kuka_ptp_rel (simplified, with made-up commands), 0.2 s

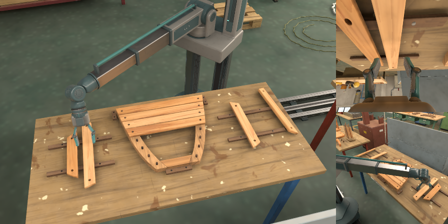R joints 5 89 218 218 26 -71 -59, 1019 11 77, 34 39 -86, -76 66 0, 60. Torso joints 599. Base. Camera 1467 807 1156, -55 -41 -73, -59 81 0

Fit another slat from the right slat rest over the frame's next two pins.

PTP_REL {A1 -0.25, A2 -0.52, A3 1.9, A4 1.9, A5 0.00, A6 0.56, A7 0.00}
